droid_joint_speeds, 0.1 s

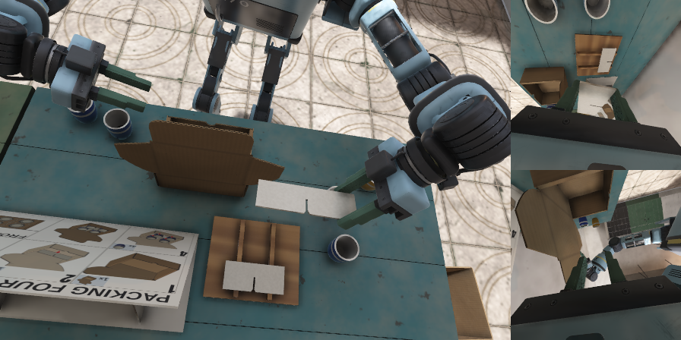R joints 110 36 -52 79 132 -78 123, 575 -102 229, -15 93 -34, -99 -16 0, 34. L joints 120 36 -43 67 82 -101 119, 671 283 231, 31 -41 -86, 95 8 30, 55. Torso joints 293. Base. Camera 879 104 697, -44 4 -90, -23 96 16

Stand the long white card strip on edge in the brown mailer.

[0.00, 0.00, 0.00, 0.00, 0.00, 0.00, 0.00, 0.69, -0.15, 0.53, 0.28, 1.28, 0.00, 0.10, 0.25, 0.53, 0.000, 0.000, 0.000, 0.00]
